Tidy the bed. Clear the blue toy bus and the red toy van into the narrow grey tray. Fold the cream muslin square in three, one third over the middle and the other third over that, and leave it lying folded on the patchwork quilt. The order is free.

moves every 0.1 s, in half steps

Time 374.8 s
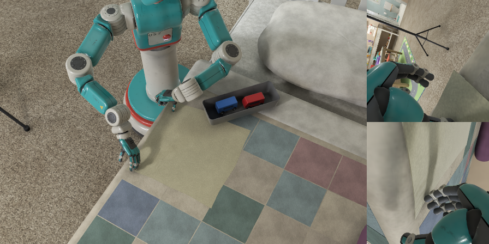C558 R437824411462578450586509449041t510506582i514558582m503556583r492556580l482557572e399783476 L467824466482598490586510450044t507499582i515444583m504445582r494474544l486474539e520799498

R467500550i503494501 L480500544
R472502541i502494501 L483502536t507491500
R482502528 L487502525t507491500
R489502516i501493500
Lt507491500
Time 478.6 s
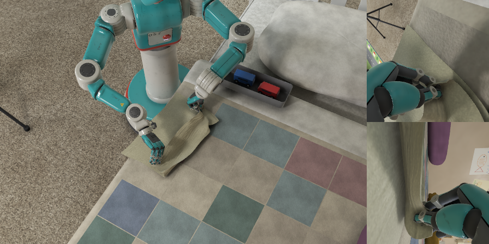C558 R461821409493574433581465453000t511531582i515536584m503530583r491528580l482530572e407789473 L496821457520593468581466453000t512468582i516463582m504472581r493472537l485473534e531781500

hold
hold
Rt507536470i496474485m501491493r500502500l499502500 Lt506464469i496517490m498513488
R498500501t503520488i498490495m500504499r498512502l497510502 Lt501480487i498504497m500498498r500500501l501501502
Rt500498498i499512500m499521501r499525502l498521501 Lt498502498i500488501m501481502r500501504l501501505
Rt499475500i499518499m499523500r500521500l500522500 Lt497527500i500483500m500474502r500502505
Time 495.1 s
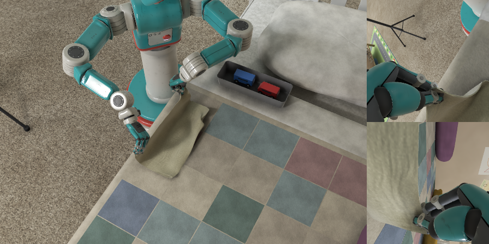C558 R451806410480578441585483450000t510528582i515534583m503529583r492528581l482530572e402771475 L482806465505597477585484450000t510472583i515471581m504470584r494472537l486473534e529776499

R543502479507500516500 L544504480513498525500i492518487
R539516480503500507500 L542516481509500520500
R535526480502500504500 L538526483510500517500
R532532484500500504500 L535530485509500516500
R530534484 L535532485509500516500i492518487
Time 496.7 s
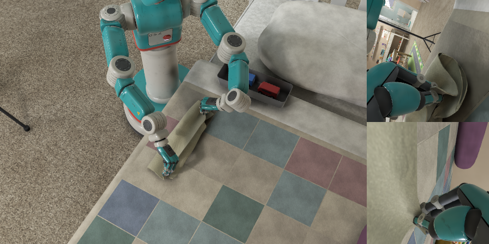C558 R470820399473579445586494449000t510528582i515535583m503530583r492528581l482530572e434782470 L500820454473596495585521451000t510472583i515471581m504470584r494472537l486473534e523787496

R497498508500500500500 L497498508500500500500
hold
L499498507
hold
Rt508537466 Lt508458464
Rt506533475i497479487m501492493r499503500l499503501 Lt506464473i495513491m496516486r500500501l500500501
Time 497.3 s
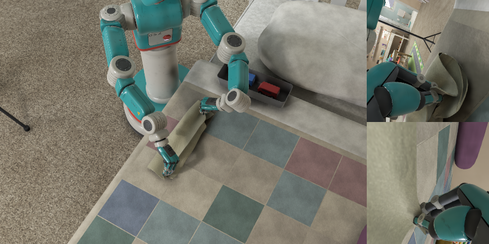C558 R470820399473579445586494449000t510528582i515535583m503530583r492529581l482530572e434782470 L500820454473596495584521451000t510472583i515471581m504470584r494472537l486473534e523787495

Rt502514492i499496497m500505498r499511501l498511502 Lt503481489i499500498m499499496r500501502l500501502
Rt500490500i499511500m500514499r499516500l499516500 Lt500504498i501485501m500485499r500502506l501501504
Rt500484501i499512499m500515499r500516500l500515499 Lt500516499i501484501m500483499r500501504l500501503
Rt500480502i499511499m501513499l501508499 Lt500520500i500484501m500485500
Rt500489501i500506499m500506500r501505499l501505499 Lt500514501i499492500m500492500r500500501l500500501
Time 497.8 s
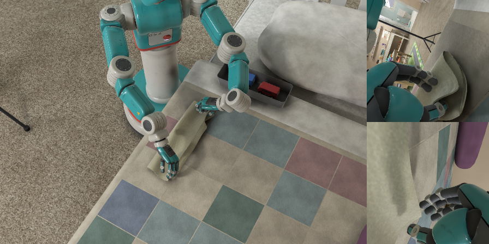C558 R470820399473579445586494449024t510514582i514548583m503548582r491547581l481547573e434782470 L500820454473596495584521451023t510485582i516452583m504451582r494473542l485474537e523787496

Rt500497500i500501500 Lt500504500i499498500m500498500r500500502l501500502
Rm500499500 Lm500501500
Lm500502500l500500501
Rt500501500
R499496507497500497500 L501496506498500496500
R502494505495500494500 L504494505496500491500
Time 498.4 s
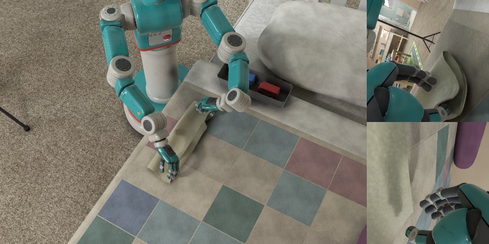C558 R470820399474579444586493449024t510514582i514548583m503548583r492548580l482549572e434782470 L501820454475597494585519451024t510486582i515452583m504452582r494473543l486474539e523787496

R504490505492500488500 L507492501492500486500
R506488504491500484500 L507488501490500483500
R504482505492500488500 L503480503488500479500
R502476505 L502474504488500477500
R499474507 L498474505486500478500
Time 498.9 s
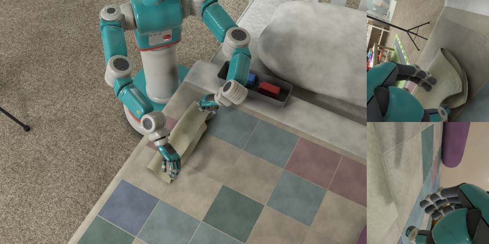C558 R472816397480578440585483450024t510514582i514548583m503548583r492548580l482549572e433781470 L503815453492598485586499450024t510486582i515452583m504452582r494473543l486474539e527783497

R497478508 L496478506490500483500
R497484508 L498486505493500490500
hold
hold
hold
hold
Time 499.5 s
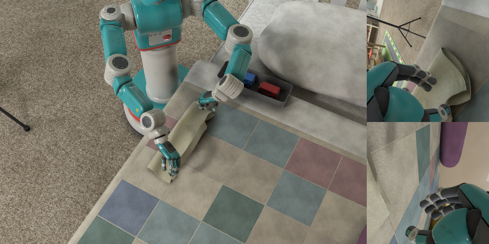C558 R472813397480578440585483450024t510514582i514548583m503548582r492548580l482549572e433780470 L503813453498598480586492450024t510486582i515452583m504452582r494473543l486474539e528781499

R483478516t500496500i500504500m500504500r500504500l500504500 L485478511498500496500t500504500i500496500m500495500
R469454525t500484500i500516500m500515500r500515501l500515498 L471454519498500495500t500516500i500484500m500483500
R457434530t500479499i500521499m500521500r500518501l499518496 L459434527497500493500t500521500i500481500m500479500
R448426536i500516499r500515500l500513495 L455426531496500491500e496460500
R440426542501500502500r500509499 L455426537494500492500i500493499e496458502
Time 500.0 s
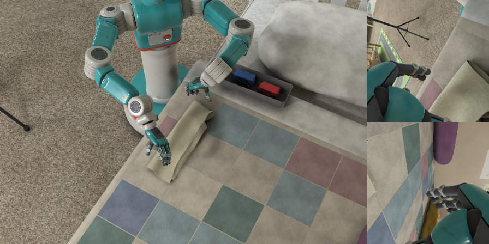C558 R463799403480578440585483450063t510494581i514569582m503569583r492567581l481567569e418771471 L495799458504597478585485450063t510507582i515432583m504431583r494473543l486474539e530775500

R434430549502500505500 L458432543496500495500i500497499e500462504
R429440556506500508500e430464529 L460440548499500498500
R425448562508500512500 L464448551
R422450566508500514500 L467450554
R424454565508500514500 L470454555
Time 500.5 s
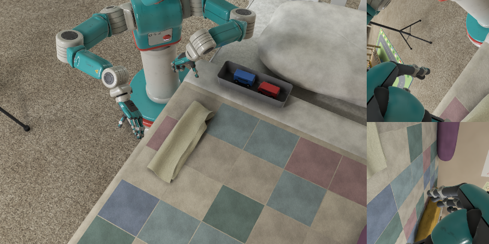C558 R443785419473579444586494449063t510492581i514570582m503570583r492570580l482567568e398761480 L485784471506597476585483450063t510508581i515432583m504430582r494473543l486474539e530766502

R434460554508500512500 L475462546
R453470541506500508500 L481472535
R475484522502500505500 L489484520
R491494510
hold
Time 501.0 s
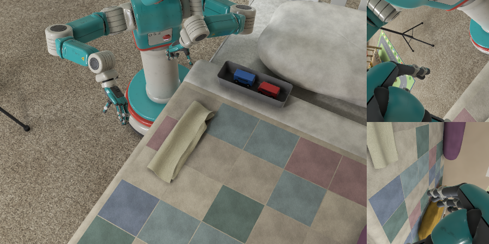C558 R435780426469579447586500449063t510492581i514570582m503570583r492570580l482568568e390761486 L482779477506597477585483450063t510508581i515432583m504430582r494473543l486474539e530763504

R501498502
hold
hold
hold
hold
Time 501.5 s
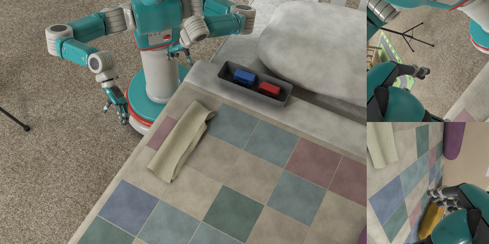C558 R435780426469579447586500449063t510492581i514570582m503570583r492570580l482568568e390761486 L482779477506597477585483450063t510508581i515432583m504430582r494473543l486474539e530763504

hold
hold
hold
hold
hold
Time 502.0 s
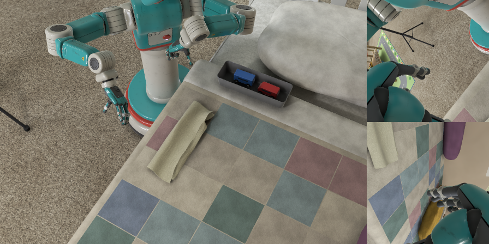C558 R435780426469579447586500449063t510492581i514570582m503570583r492570580l482568568e390761486 L482779477506597477585483450063t510508581i515432583m504430582r494473543l486474539e530763504

done
